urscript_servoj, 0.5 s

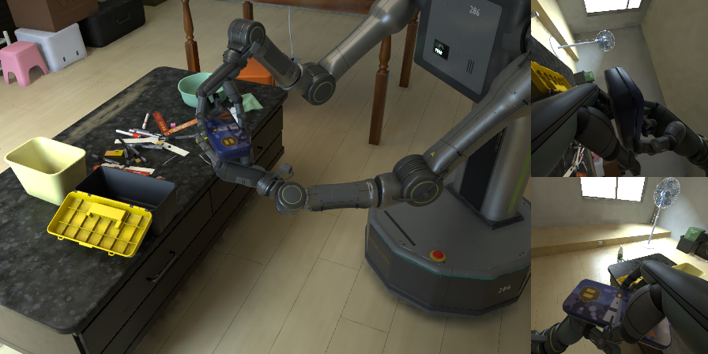R joints 53 4 88 20 -94 33, 786 -45 335, 0 45 -89, 100 0 0, 53, tips 18 7 148, 18 102 149, 7 54 74, -12 51 67, -26 49 60. L joints 37 -5 57 121 -41 -6, 784 -56 310, 0 -88 47, -100 0 0, 78, tips 18 9 148, 18 -120 149, 7 -52 88, -12 -48 79, -26 -46 71. Torso joints 450. Camera 1029 1007 978, -25 -76 -60, -94 34 -3
servoj([0.9232, 0.0683, 1.5418, 0.3573, -1.6328, 0.5793]) # right
rq_move(137) # right
set_thumb([0.018, 0.007, 0.148]) # right
set_index([0.018, 0.102, 0.149]) # right
set_middle([0.007, 0.054, 0.074]) # right
set_ring([-0.012, 0.051, 0.067]) # right
set_little([-0.026, 0.049, 0.060]) # right
servoj([0.6503, -0.0794, 1.0014, 2.1168, -0.7112, -0.1065]) # left
rq_move(81) # left
set_thumb([0.018, 0.009, 0.148]) # left
set_index([0.018, -0.120, 0.149]) # left
set_middle([0.007, -0.052, 0.088]) # left
set_ring([-0.012, -0.048, 0.079]) # left
set_little([-0.026, -0.046, 0.071]) # left
set_torso([0.450])

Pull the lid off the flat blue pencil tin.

rq_move(171) # right
set_thumb([0.020, 0.042, 0.144]) # right
set_index([0.021, 0.069, 0.144]) # right
set_ring([-0.012, 0.050, 0.067]) # right
set_little([-0.025, 0.049, 0.061]) # right
servoj([0.6514, -0.0830, 0.9930, 2.1231, -0.7134, -0.1178]) # left
rq_move(143) # left
set_thumb([0.018, -0.009, 0.148]) # left
set_index([0.018, -0.098, 0.149]) # left
set_little([-0.025, -0.046, 0.071]) # left
